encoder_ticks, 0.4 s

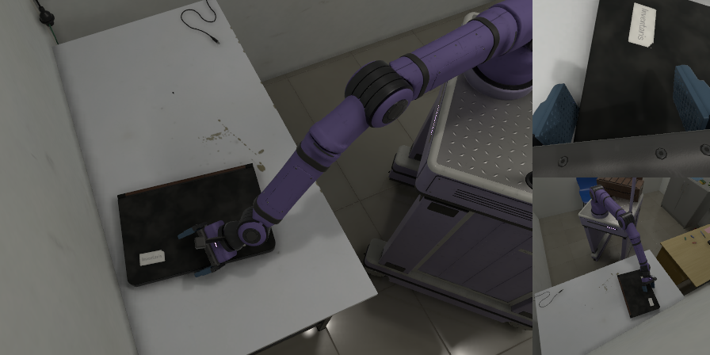R joints -53 82 3 55 49 -24 115, 823 651 48, 72 48 -51, 68 -63 37, 94. Camera 507 913 1138, 18 -43 -88, -93 -37 -1
1448,2984,2078,2676,2610,1775,3360,94

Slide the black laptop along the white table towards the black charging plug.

1467,2975,2070,2699,2591,1763,3363,94
